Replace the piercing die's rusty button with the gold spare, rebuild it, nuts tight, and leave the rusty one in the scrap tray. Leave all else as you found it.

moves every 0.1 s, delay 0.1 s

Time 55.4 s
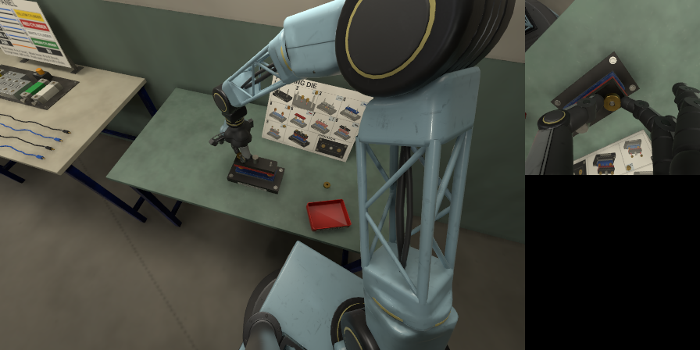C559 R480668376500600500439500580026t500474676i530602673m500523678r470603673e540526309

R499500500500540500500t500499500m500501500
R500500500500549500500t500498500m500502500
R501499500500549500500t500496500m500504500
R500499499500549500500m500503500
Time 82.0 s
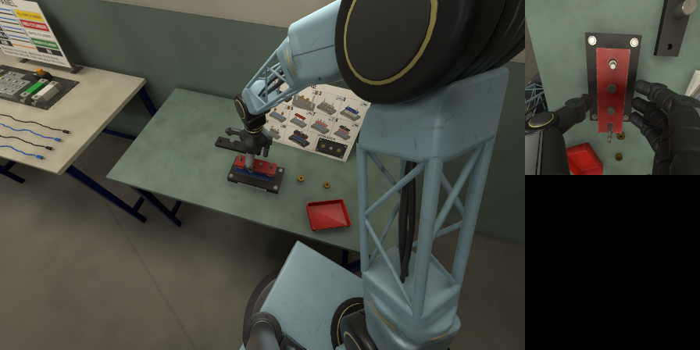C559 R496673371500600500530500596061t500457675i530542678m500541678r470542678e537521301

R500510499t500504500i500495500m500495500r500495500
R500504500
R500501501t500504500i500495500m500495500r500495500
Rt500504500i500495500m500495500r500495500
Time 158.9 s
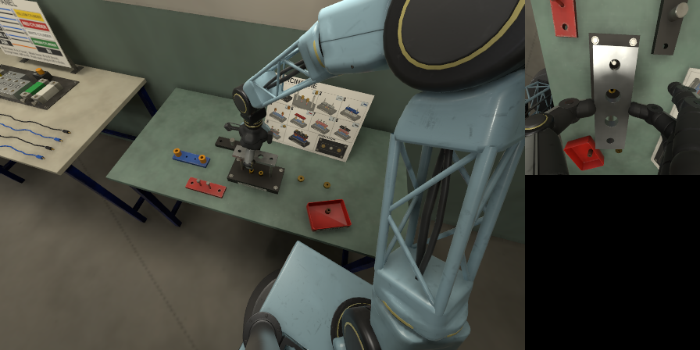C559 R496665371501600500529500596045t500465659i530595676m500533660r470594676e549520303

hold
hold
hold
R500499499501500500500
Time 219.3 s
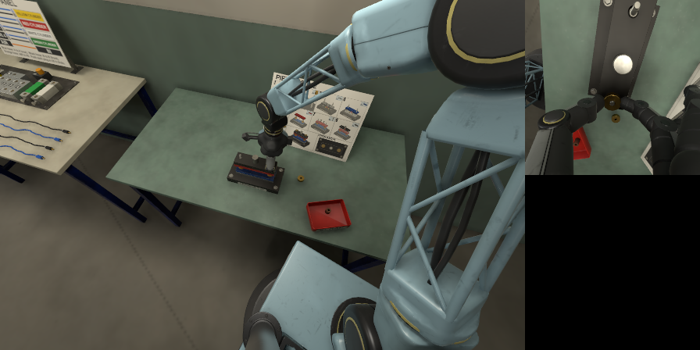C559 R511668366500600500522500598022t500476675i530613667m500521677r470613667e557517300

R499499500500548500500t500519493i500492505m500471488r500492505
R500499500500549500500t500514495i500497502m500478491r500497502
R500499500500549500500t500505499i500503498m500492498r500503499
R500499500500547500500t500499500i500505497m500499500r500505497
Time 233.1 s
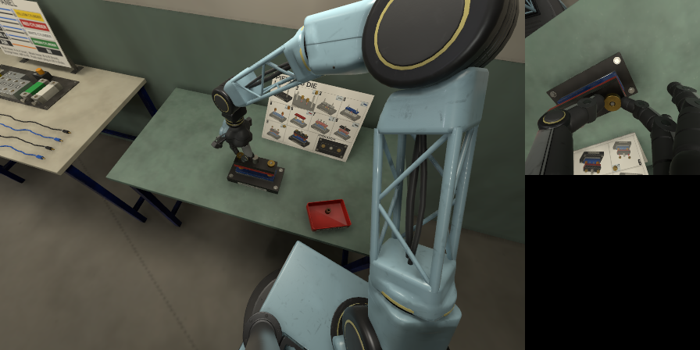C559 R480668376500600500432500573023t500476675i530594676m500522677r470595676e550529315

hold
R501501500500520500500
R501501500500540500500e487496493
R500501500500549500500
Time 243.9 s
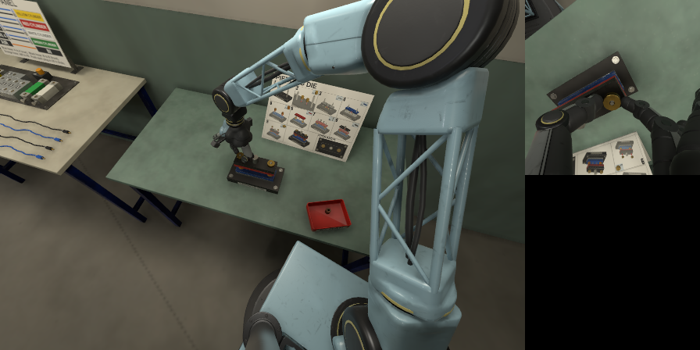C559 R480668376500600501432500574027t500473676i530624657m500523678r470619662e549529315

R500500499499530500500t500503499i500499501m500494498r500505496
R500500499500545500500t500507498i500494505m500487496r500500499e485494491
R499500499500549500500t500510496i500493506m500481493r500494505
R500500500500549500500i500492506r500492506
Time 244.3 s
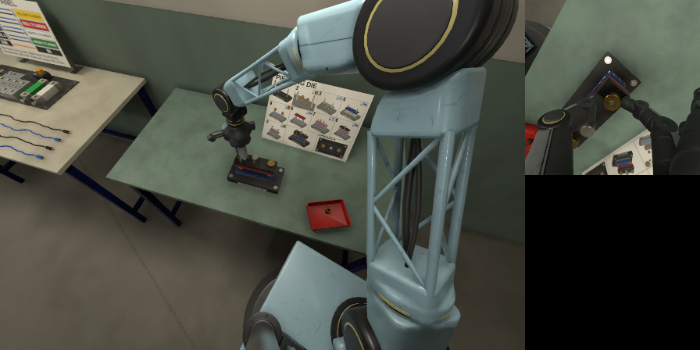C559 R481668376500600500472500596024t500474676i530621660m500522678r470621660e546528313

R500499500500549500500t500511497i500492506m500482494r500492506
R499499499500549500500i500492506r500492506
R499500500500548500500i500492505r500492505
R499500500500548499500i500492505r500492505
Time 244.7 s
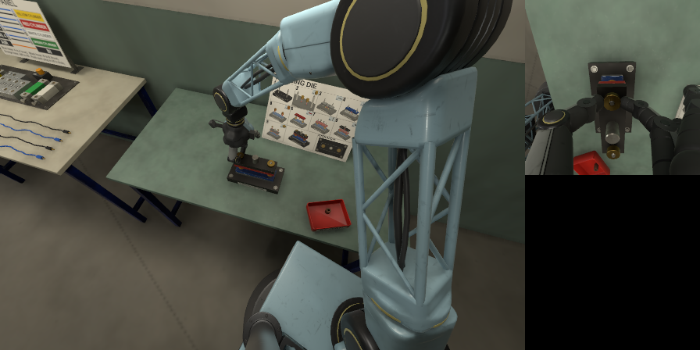C559 R481668376500600500552500586023t500475676i530611668m500521678r470610668e536525307

R500499500500548499500t500507498i500497502m500489497r500497502
R500500500500549500500t500501500i500504498m500498500r500504498
R499500500500542500500t500499500i500506497m500501500r500506496
R499500501500508500500
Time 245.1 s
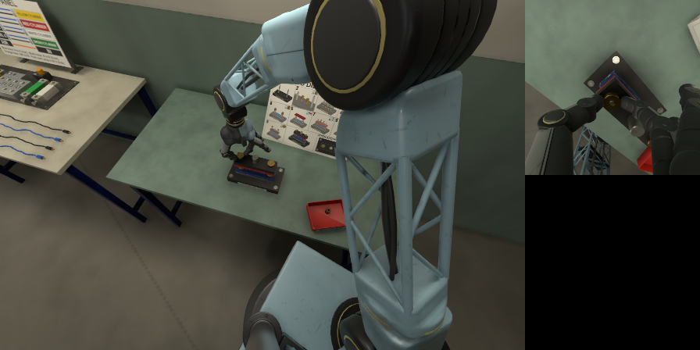C559 R481668376500600500594500533026t500474676i530611668m500523679r470610668e529524303

R500500501501472500500t500499499m500500499e512502507
R501500500501454500500t500498500m500499499
R501500499500451500500t500495500i500501499m500503500
R500500499500451500500m500504500
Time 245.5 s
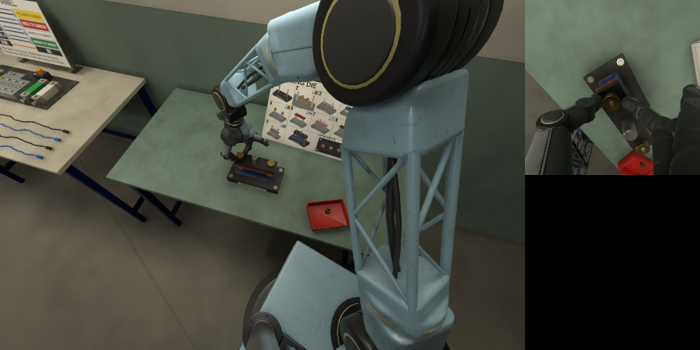C559 R480668376500600501570500571028t500472676i530613667m500524678r470612667e533524305

R500500500500451500500t500497500i500500499
R501499500500451500500t500499500i500505496m500502500r500506496
R500499500500452500500i500508493r500509493
R500500500500452500500t500501500i500511491m500499500r500511491
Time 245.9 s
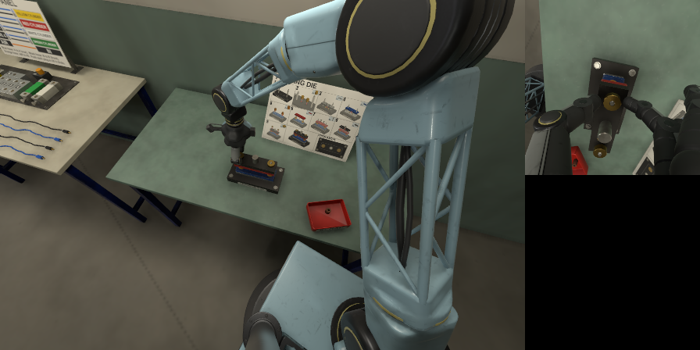C559 R481668376500600501496499600035t500469676i530617663m500528678r470617663e542526310

R500500500499452500500t500505500m500495500
R501500500499452500500e523509515
R501500500500463501500t500505500m500495500
R501500500500482501500t500501500m500499500
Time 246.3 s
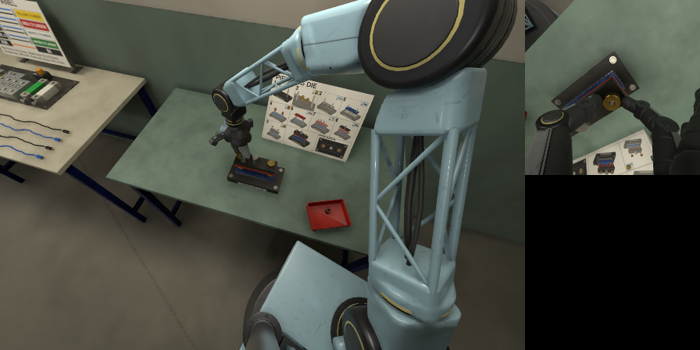C559 R481668376500600500435500576027t500473676i530624657m500524678r470624657e550529315

Rt500504499i500499502m500494498r500498502
Rt500508497i500494505m500487495r500493506
Rt500511496i500493506m500483493
R500499499500511500500i500489508m500484494r500492506
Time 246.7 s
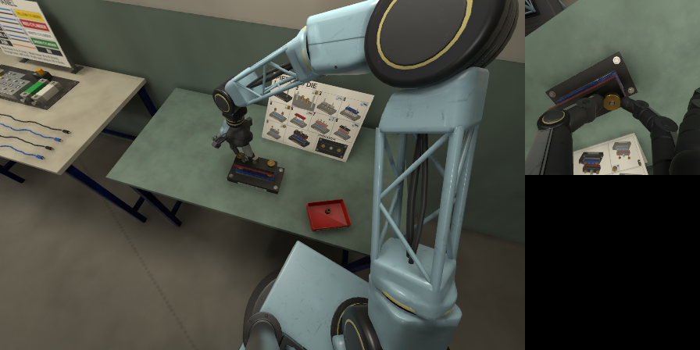C559 R481668376500600500432500573024t500475675i530617663m500522677r470619661e551530316

R500499499500530500500t500511497i500493505m500484495r500492506
R500499499500544500500i500496503r500492506
R500499500500549500500r500492505
R500499500500549500500i500501499m500483494r500492505
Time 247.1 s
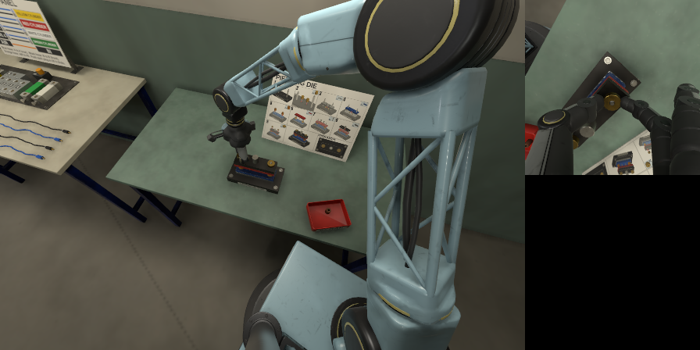C559 R481668376500600500482500598023t500475676i530608670m500522678r470610668e544527312

R500499500500548499500r500492505
R500500500500548500500t500511496m500484494r500492505
R500500500500549500500r500493504
R500499500500549500500
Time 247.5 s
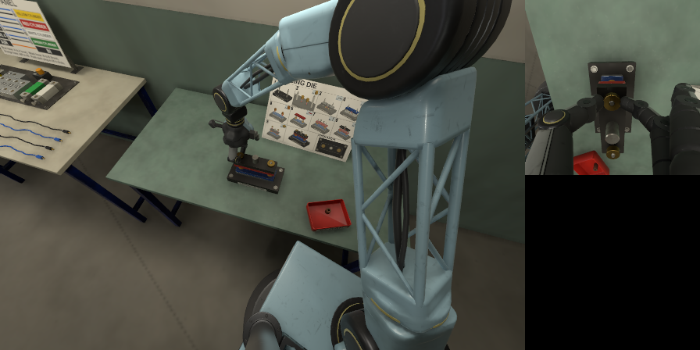C559 R481668376500600500544500590023t500475676i530604673m500521677r470602673e538525308

R499500500500548500500t500506498i500503498m500490497r500499500e485498491
R499500500500548500500t500501500i500501499m500498500r500503499
R500499500500542500500t500499500m500501500
R499500500500508500500t500499500i500502499r500502499
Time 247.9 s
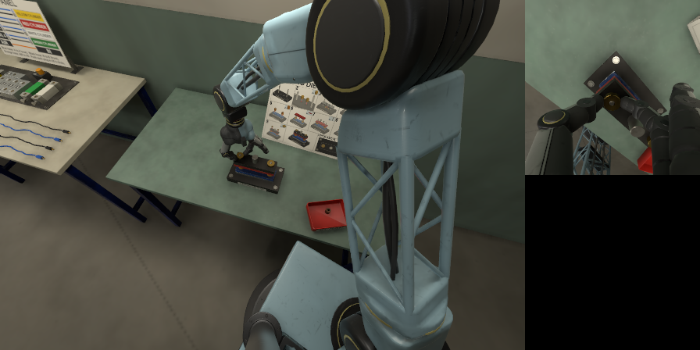C559 R480668376500600500592500539025t500474676i530601675m500522678r470602674e531524304

R500500500500471500500t500499500
R501500500500454500500t500498500m500500499
R500500500500451500500t500496500i500505497m500503500r500503498
R500500500500451500500t500495500m500504500
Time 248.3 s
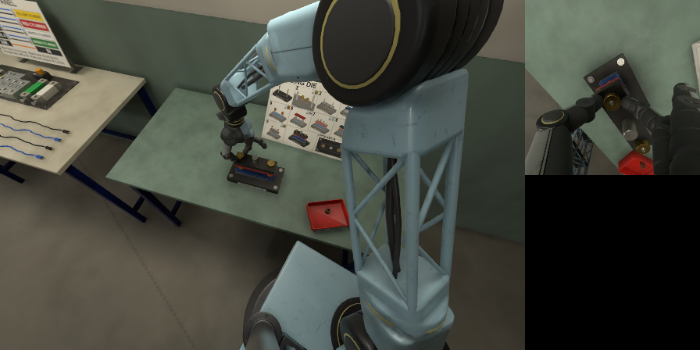C559 R480668376500600500564500577030t500472676i530604673m500525678r470602673e535525306

R501500500500451500500t500497500i500504498r500504498
R501499499500451500500t500499500i500509494r500511493
R500499499500452500500i500507495r500514490e521505513
R500500500500452500500t500501500i500517486m500499500r500517487
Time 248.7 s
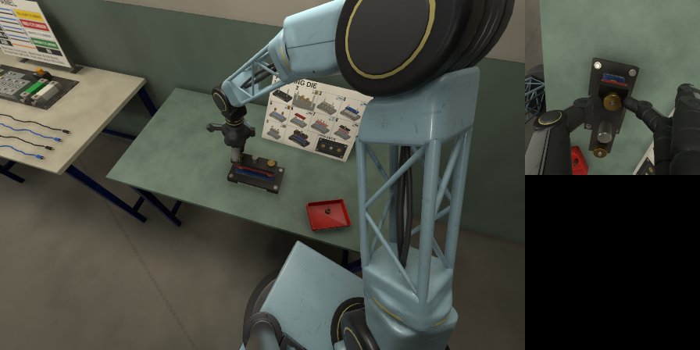C559 R481668376500600500504500600035t500469676i530609670m500528678r470610668e540526309

R501501501500452501500t500505500m500496500
R500500500500452501500m500495500
R501499500500463500500t500505500
R500500500500482500500t500505500m500496500
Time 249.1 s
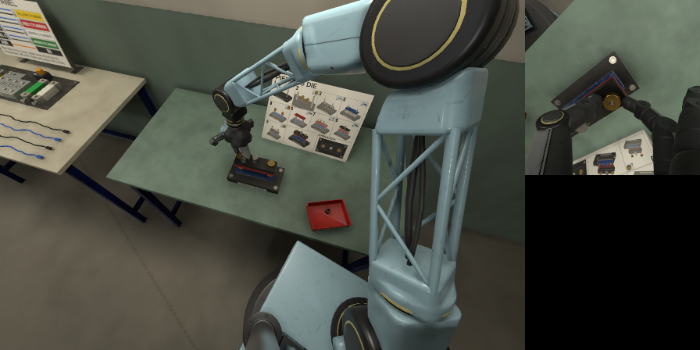C559 R481668376500600500435500576027t500473676i530619662m500524678r470624657e550529315

R499500500500506500500t500504499i500505495m500495499
R500500500500530500500t500507497i500502498m500489496r500496503
R500500500500545500500t500511496i500498502m500483494r500492507
R500500499500549500500i500495504m500484494r500492506
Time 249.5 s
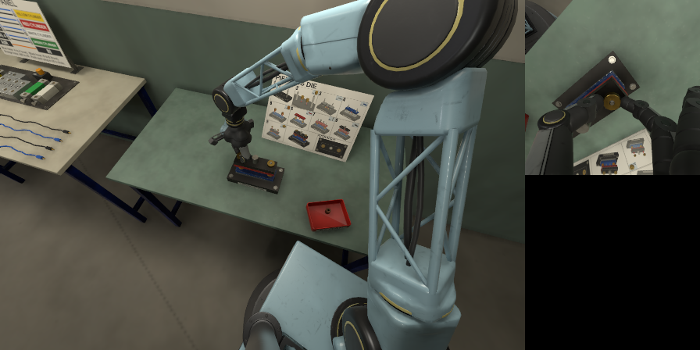C559 R481668376500600500455500589024t500474676i530618663m500522677r470622659e548529314

R500500499500549500500t500512496i500494504m500484494r500492506
R500500500500549500500i500494504r500492506
R500500500500548500500i500494504r500492505e484497491
R500500500500548500500i500492505r500492505
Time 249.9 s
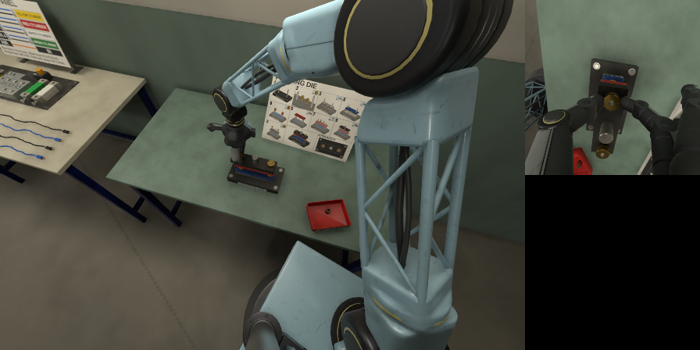C559 R481668376500600500527500596023t500475675i530611668m500521677r470612667e540526309

R500500500500548500500r500492505
R499500500500549500500t500507498i500498501m500490497r500497502
R500500500500549500500t500501500i500504498m500498500r500503498
R500500500500542500500t500499500i500505497m500501500r500505497
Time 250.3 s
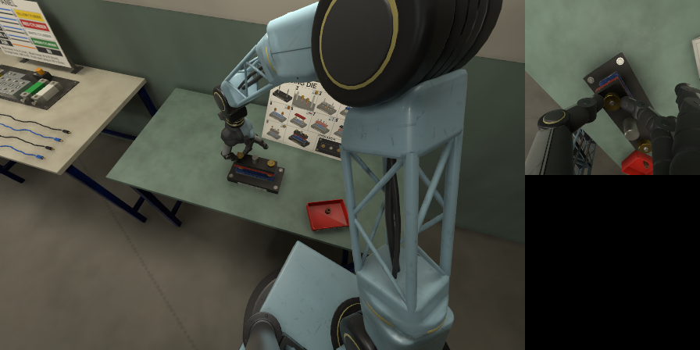C559 R481668376500600500589500546024t500475676i530606671m500522678r470605671e531524303

R500500501500508500500t500499500
R500500501500471500500t500499500i500502499
R500500500500454500500t500499500i500501499m500500499
R500500499500451500500t500496500m500503500
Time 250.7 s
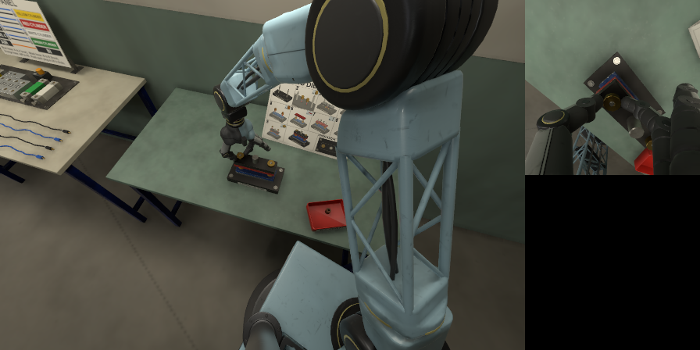C559 R480668376500600500582500557027t500473676i530606671m500524678r470610669e531524304

R500500499500451500500t500496500e520504512
R501500500500451500500t500497500i500505497
R501499500500451500500i500508494m500502500r500507495
R500499500500452500500i500516488r500511492
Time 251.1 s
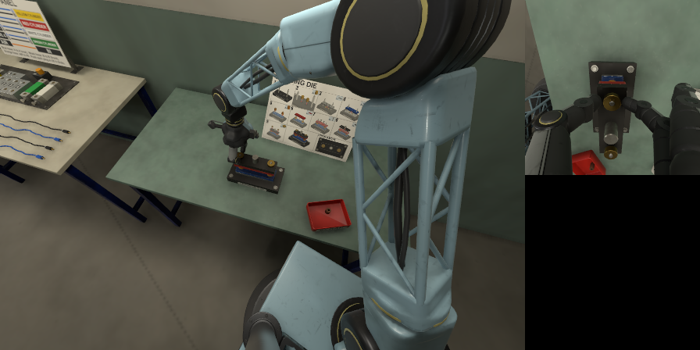C559 R481668376500600500513500599034t500469676i530606671m500527678r470611668e540526309

R500500500500452501500t500501500i500518485m500500501r500514489
R501500500500452501500t500505500m500496501
R501500499500452500500m500496500
R500499499500463500500t500505500m500494500
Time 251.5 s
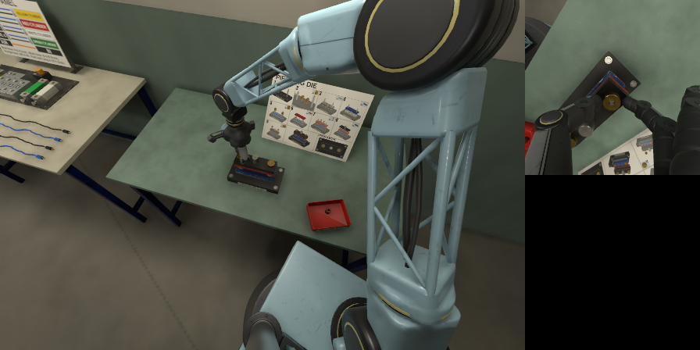C559 R481668376500600500444500583029t500473676i530618663m500525678r470624658e548528314

R500500500500482500500t500501499m500498499
R500500500500506500500t500504499i500505496m500493498r500499501
R500500500500530500500t500508497i500501499m500487495r500495504e491497496
R500500500500545500500t500511496i500496503m500482493r500491507
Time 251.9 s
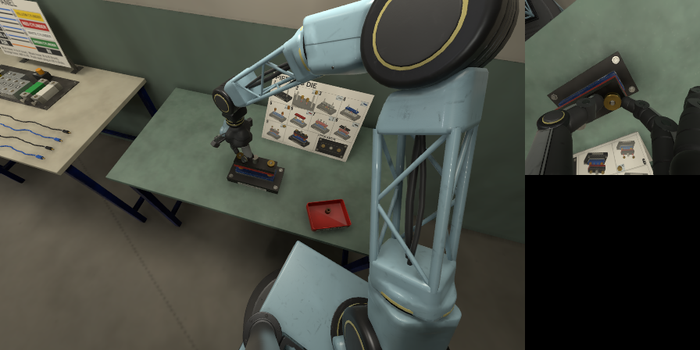C559 R480668376500600500440500580025t500474676i530620661m500523678r470624658e549529315

R500500500500549500500i500492506m500484494r500492506
R500499499500549500500t500511497i500494505m500484495r500492506
R500499500500549500500i500497502r500492505
R500500500500548500500i500499501r500492505
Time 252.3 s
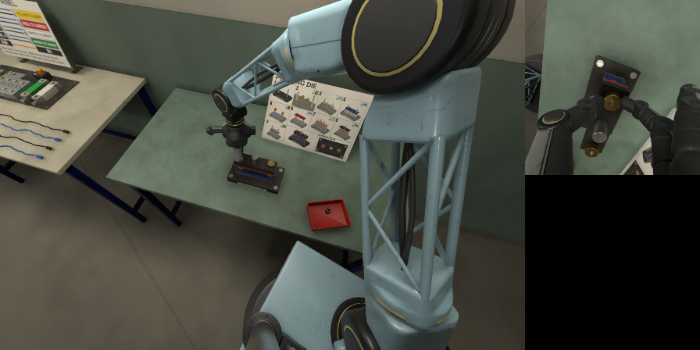C559 R481668376500600500518500598023t500475675i530610669m500522678r470612667e540526309

R500500500500548500500m500483494r500492505
R500500500500548500500i500497502r500492505
R500500500500548500500t500506498i500498501m500490497r500496502
R500500500500548500500t500501500i500501500m500498500r500503498
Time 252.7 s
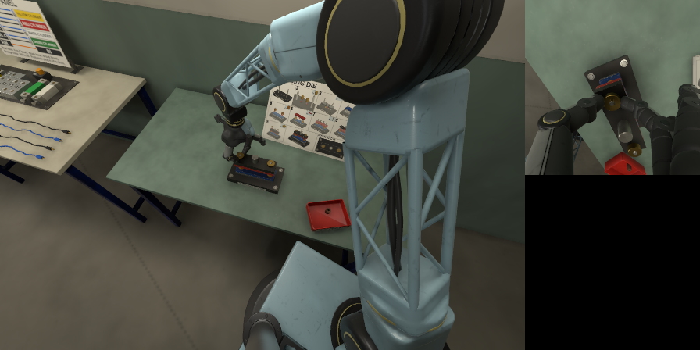C559 R481668376500600500579500562023t500475676i530607671m500522678r470603672e532524305

R500500500500545500500t500499500m500501500r500506496e485499492
R500500500500529499500r500505497
Rt500499500m500500499
R500500500500501500500t500499500m500501500
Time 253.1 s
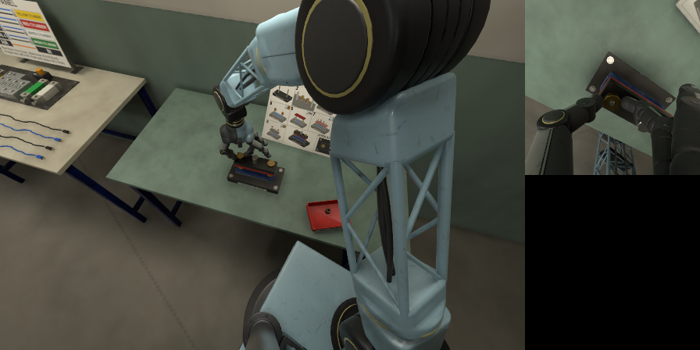C559 R481668376500600500598500522027t500473676i530609670m500524678r470608669e528524302

Rt500496500m500504500
hold
Ri500503498m500503500r500502499
R501500500500496500500i500509493r500509494
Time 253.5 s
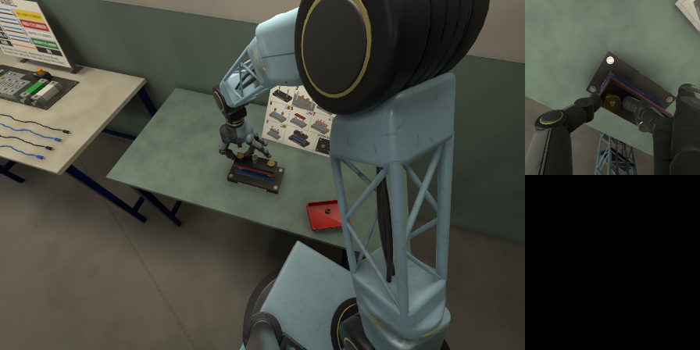C559 R480668376500600500597500522034t500470676i530609670m500527678r470609668e528524302

R501500500500480500500i500510493m500501500r500511492
R500500500500462500500i500507495r500511492
R500500500500453500500i500505496r500508494
R500500500500451500500i500506495r500505496
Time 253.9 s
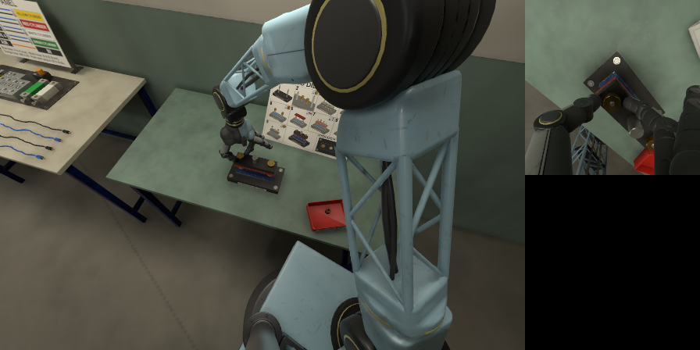C559 R480668376500600500576500565035t500469676i530617663m500528678r470622659e532525305

R500499499500451500500r500502498
R501499499500452501500
R501499500500452501500i500504496r500503498e522505512
R501500500500452500500r500504496
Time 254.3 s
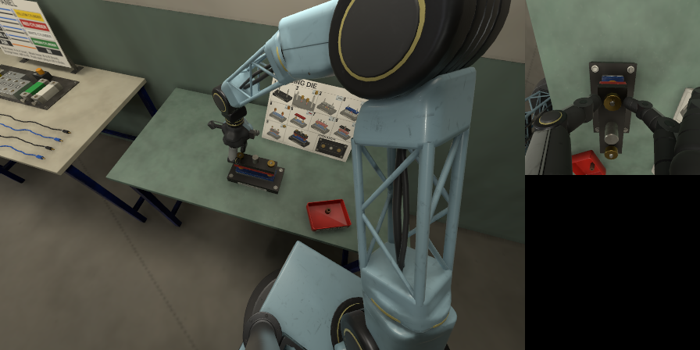C559 R481668376500600500523500597035t500469676i530622660m500528678r470621660e538525308

R500500500500452500500t500501500m500499500r500503497
R499500500500452500500t500505500m500495500r500501499
R500499500500452500500
R501500500500463500500t500505500m500495500
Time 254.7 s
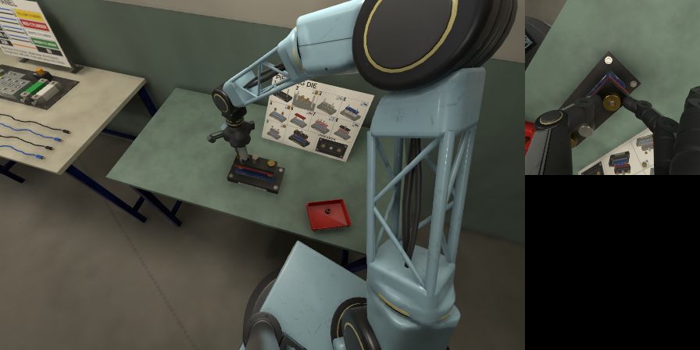C559 R480668376500600500452500588031t500472676i530620661m500526678r470625657e546528313

R501500500500482500500t500501500m500499500
R500500500499506500500t500507497i500503497m500489496r500497502
R499500500499530500500t500516494i500499500m500476490r500493506
R500500499500545500500t500523491i500496503m500466484r500493506e486494491
